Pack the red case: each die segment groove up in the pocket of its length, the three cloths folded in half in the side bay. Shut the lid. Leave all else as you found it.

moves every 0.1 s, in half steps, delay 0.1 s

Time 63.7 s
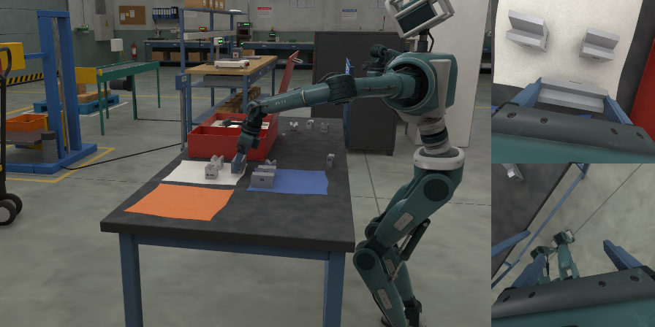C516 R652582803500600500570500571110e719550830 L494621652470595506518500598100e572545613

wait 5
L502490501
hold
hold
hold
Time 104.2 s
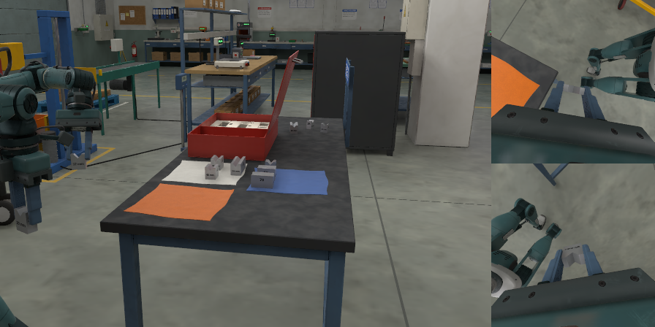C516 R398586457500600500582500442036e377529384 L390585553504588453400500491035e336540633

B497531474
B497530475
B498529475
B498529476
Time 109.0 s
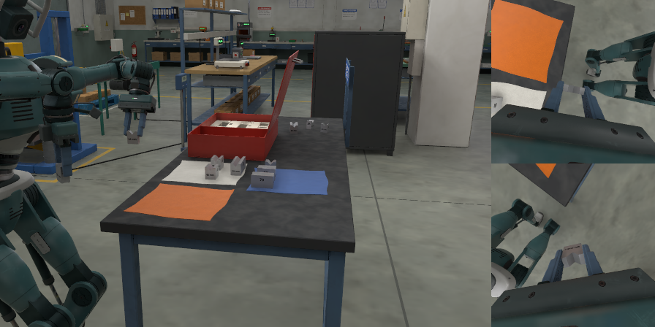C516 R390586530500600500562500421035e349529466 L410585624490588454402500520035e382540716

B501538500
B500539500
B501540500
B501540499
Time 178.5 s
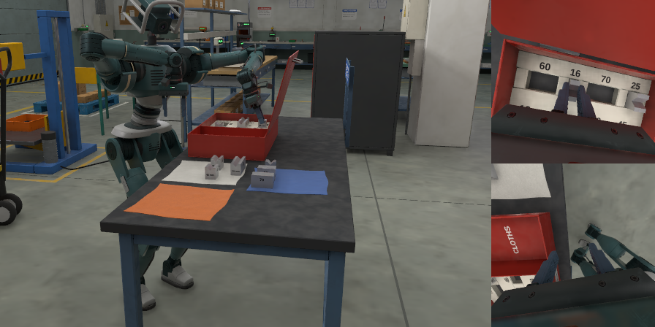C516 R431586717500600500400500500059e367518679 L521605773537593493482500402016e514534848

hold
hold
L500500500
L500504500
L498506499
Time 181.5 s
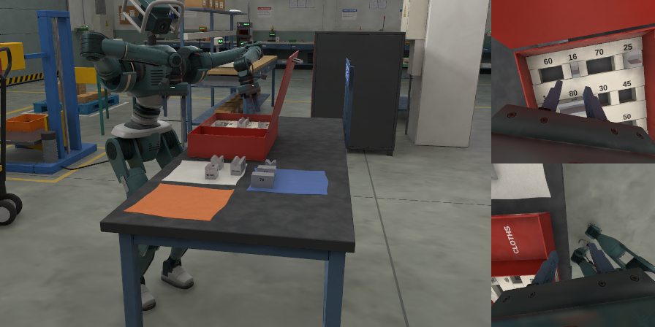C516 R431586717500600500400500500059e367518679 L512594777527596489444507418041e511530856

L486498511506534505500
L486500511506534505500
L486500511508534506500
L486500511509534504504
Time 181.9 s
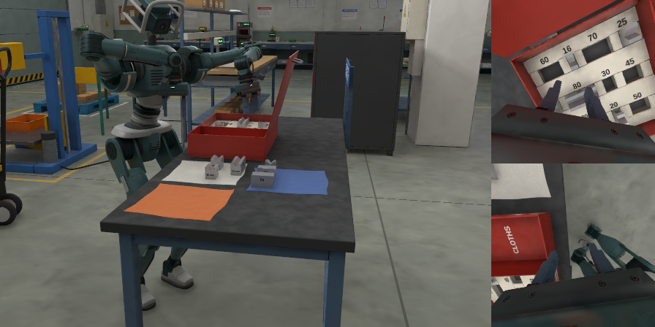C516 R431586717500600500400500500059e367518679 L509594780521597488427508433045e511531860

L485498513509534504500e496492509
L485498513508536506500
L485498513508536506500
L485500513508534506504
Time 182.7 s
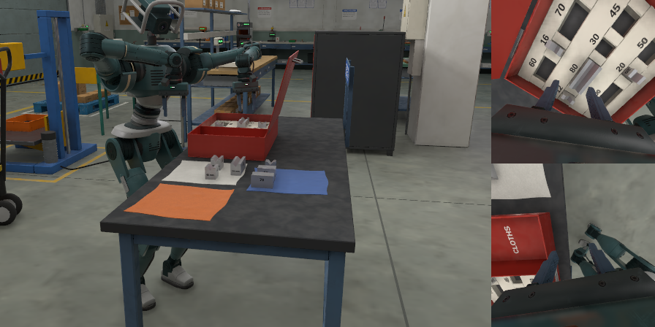C516 R431586717500600500400500500059e367518679 L503593785507600493402506483053e510531863

L487498514508534506500
L487498514506534505500
L489500510507528503500
L492500508505520502500
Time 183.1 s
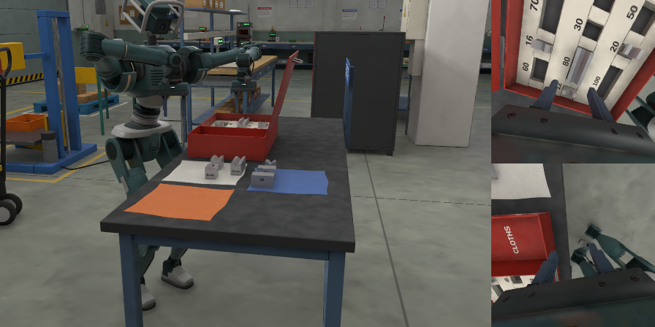C516 R431586717500600500400500500059e367518679 L500593788501600498400501509057e509532864

hold
L499500502
L499500502
hold
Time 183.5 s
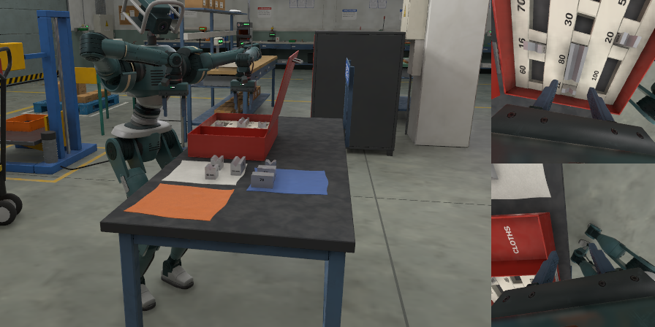C516 R431586717500600500400500500059e367518679 L499593789500600500402500518057e510532863

hold
B501498500
B502496500
B504493500
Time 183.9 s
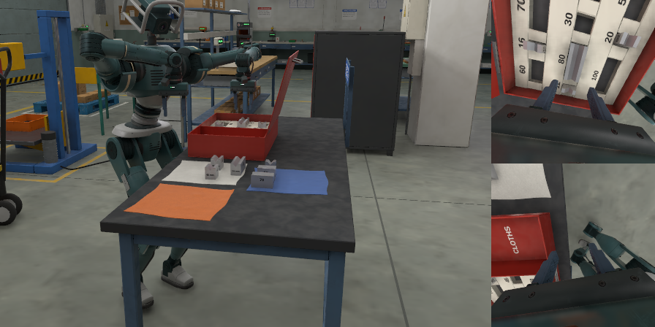C516 R431586717500600500400500500059e367518678 L498593789500600500402500517057e510532863

B506489500
B508486500
B510483500
B511481500
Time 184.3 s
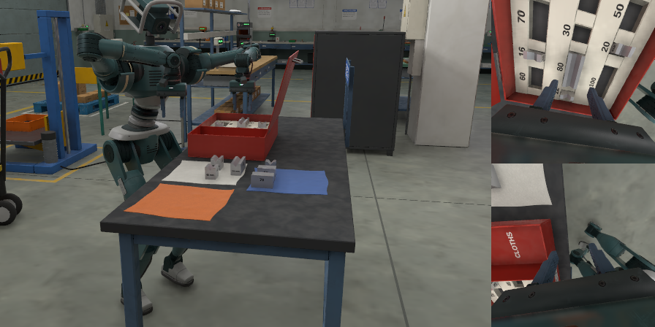C516 R430586711500600500400500500059e366518674 L497593783500600500402500517057e509532859

B513478500
B514476500
B515473500
B516471500
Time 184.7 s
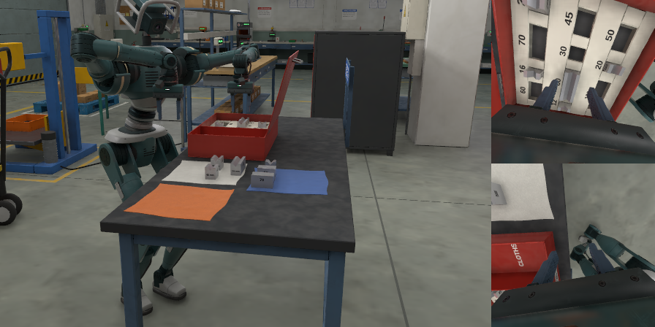C516 R428586700500600500400500500059e364518663 L495593772500600500402500517057e507532848

B518469500
B519467500
B520465500
B521464500
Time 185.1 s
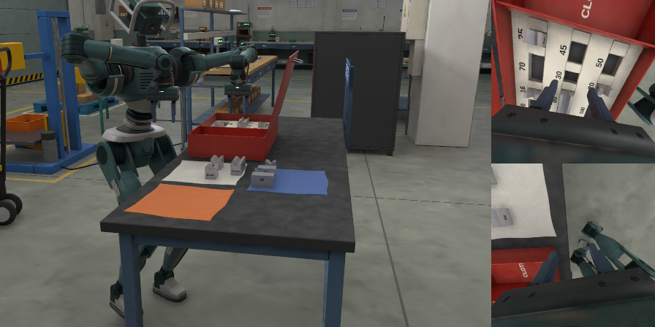C516 R425586685500600500400500500059e361518648 L493593757500600500402500517057e504532833

B522463500
B522462500
B522461500
B523460500
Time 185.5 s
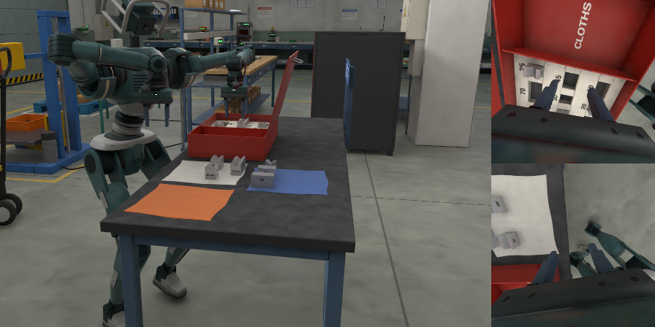C516 R422586666500600500400500500059e358518630 L489593739500600500402500517057e501532815

B523459500
B523459500
B523460500
B523461500
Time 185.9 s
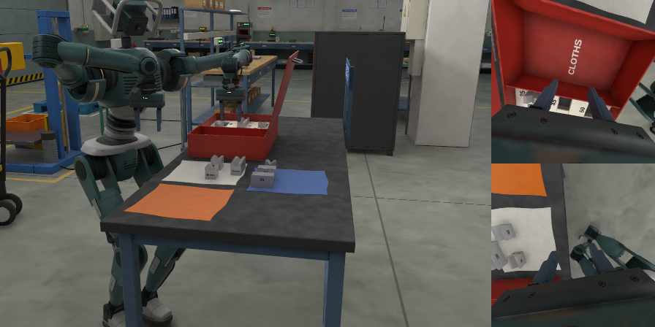C516 R418586647500600500400500500059e354518611 L486593719500600500402500517057e497532796

B523461500
B522461500
B521463500
B521464500
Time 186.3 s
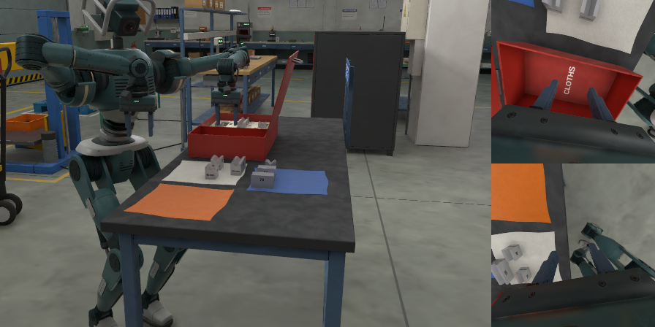C516 R415586628500600500400500500059e351518592 L482593700500600500402500517057e494532777

B520466500
B519467500
B517469500
B516471500
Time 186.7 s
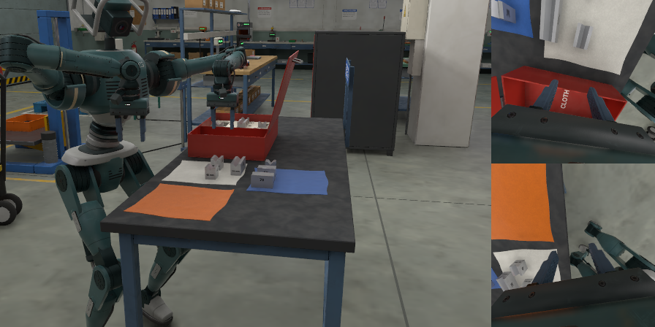C516 R412586611500600500400500500059e348518575 L479593684500600500402500517057e491532760

B515474500
B514477500
B513479500
B511481500
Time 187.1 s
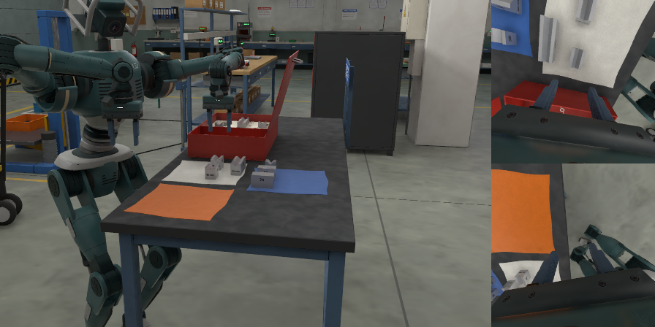C516 R409586599500600500400500500059e345518562 L477593671500600500402500517057e488532747

B509484500
B507487500
B506490500
B504493500
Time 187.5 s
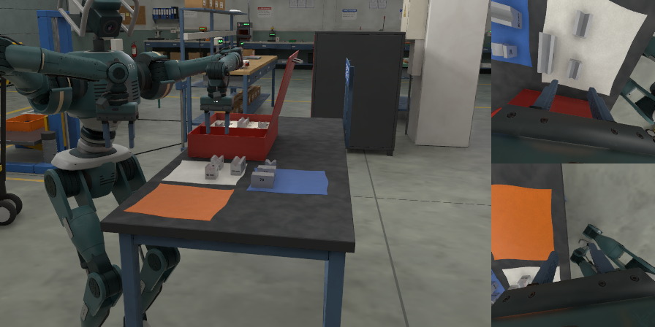C516 R408586591500600500400500500059e344518554 L476593664500600500402500517057e487532739

B502496500
hold
hold
hold
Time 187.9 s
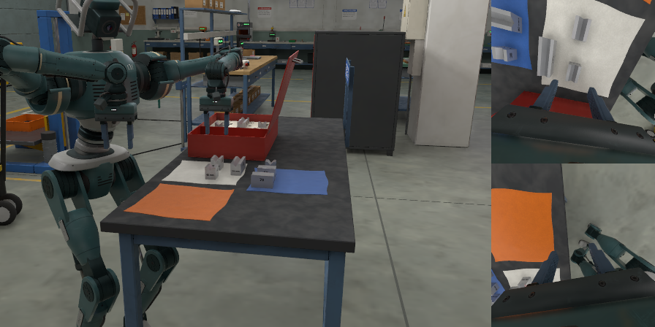C516 R408586590500600500400500500059e343518551 L475593662500600500402500517057e486532736

hold
L500512500
L499526502
L499540502
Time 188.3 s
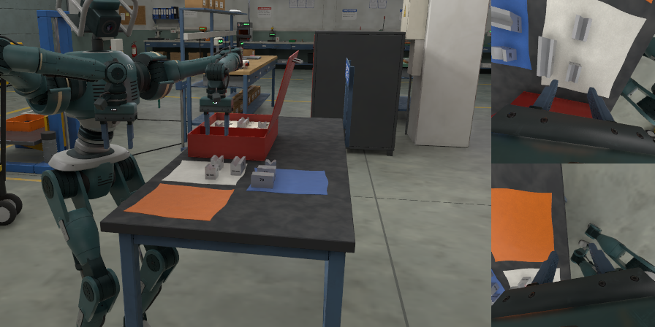C516 R408586590500600500400500500059e344518552 L475594662500600500402500517057e486532736

L499550502
L499554502
L501556503
L501556503
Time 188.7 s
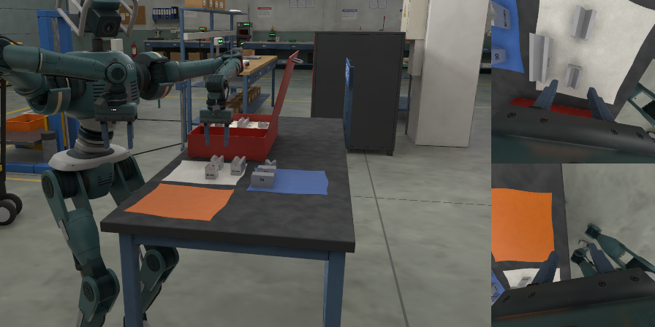C516 R408586590500600500400500500059e344518552 L475605663500600500402500517057e487536736

L500554500
L501544498e504510491
L501536498e503508493
L502526501e502506496
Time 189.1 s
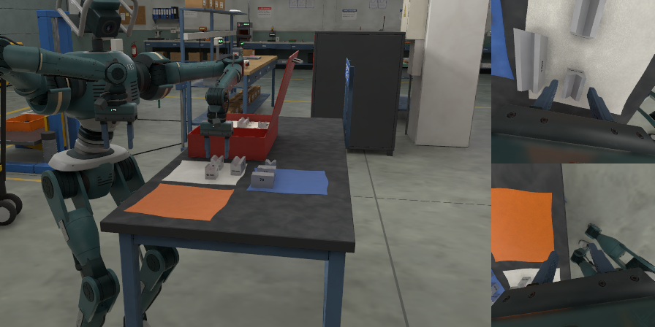C516 R408586590500600500400500500059e343518552 L475615663500600500402500517057e488540734

L502518501
L500508500
hold
hold
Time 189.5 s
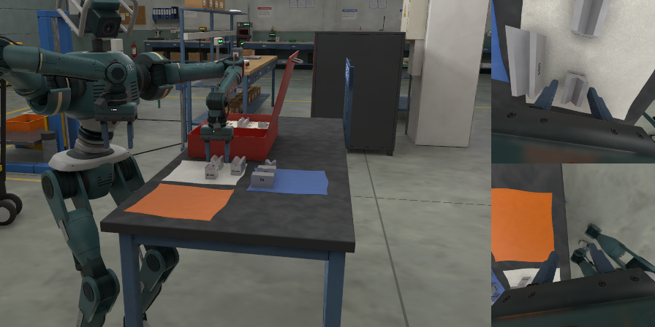C516 R408586590500600500400500500059e343519552 L475619663500600500402500517057e488541733

L500500500500500500460
L500500500500500500460
L500500500500500500460
L500500500500500500460
L500500500500500500461
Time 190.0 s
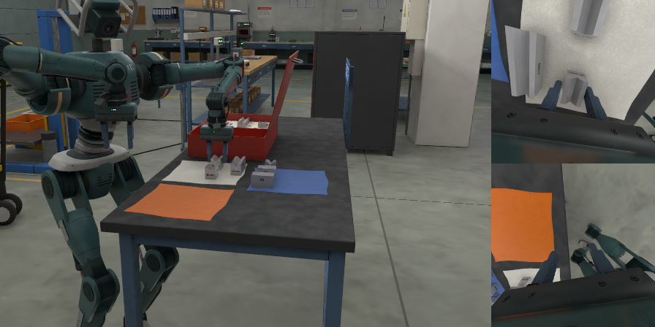C516 R408586590500600500400500500059e343519552 L475619663500600500402500517043e488541733

hold
hold
hold
L500478500
L500454500
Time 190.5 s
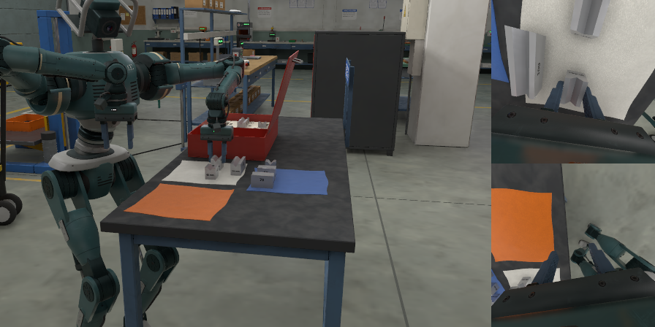C516 R408586590500600500400500500059e343519552 L475619663500600500402500517036e488541733

L500424500
L498404504
L498396514
L497406531e480474544
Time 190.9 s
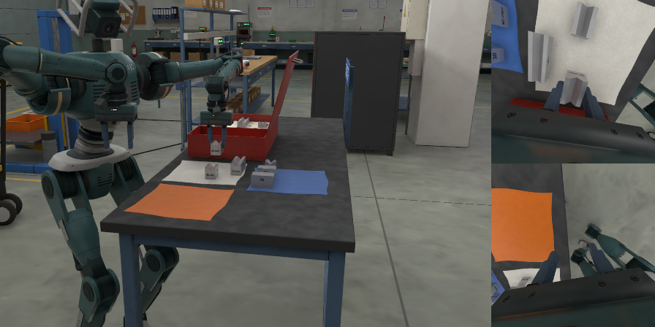C516 R408586590500600500400500500059e343519552 L475602664500600500402500517036e487537736

L497434560e470494568
L495464585e457518591
L494484598
L495490601
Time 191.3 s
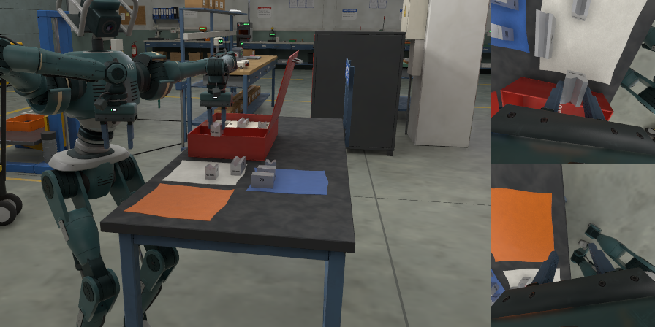C516 R408586590500600500400500500059e343518552 L474590678500600500402500517036e481536750

L492494602
L492494602
L494494602
L494496602
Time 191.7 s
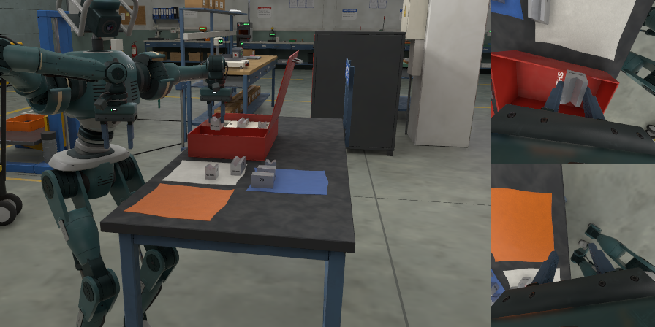C516 R408586590500600500400500500059e343518551 L473589699500600500402500517036e465547770

L492498602
L492498602e389534547
L494498602e383506542
L495500605503502499500e376484537
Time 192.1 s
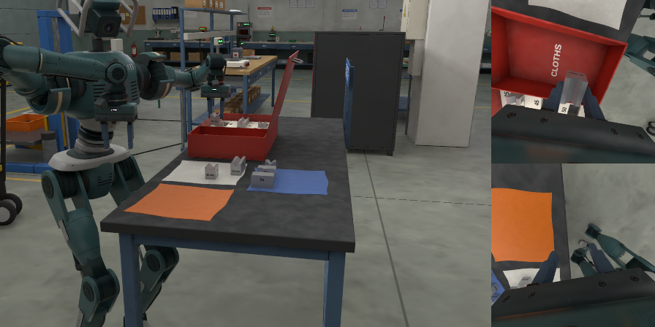C516 R408586590500600500400500500059e343518552 L471589718500600499402500518036e442559783

L496500603e379468527
L495500601e383452518
L494508596e391446508
L494518587e413466498
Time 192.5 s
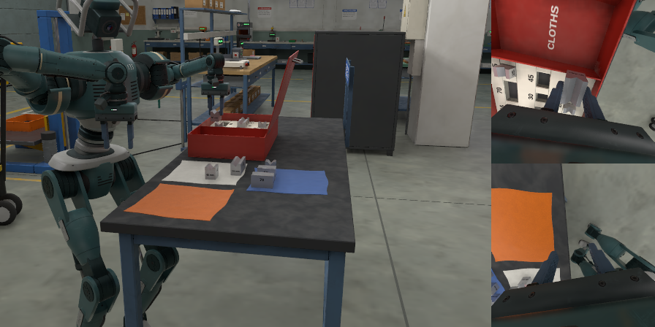C516 R408586590500600500400500500059e343518552 L470590742500600500402500518036e416553789

L497536556e451496496
L499548522
L499546502
L501530498
